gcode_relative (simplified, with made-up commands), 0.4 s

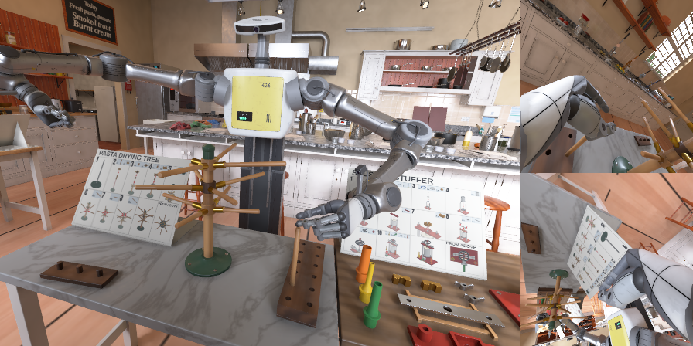R 487 -550 380, 6 99 -14, -50 -9 -86, 0, tips 17 40 134, 20 53 135, 7 47 74, -11 45 66. L 617 245 218, 7 -96 -26, -100 -7 0, 13, tips 15 -30 134, 16 -71 136, 7 -47 80, -11 -43 71. Base. Camera 1145 251 471, -94 -20 -27, -23 97 6

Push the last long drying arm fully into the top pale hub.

T2 G91 G1 X1.6 Y-0.2 Z-28.7 A0.0 B0.0 C0.0 S11.2
T2 M100 (index) 0.0 2.5 0.0
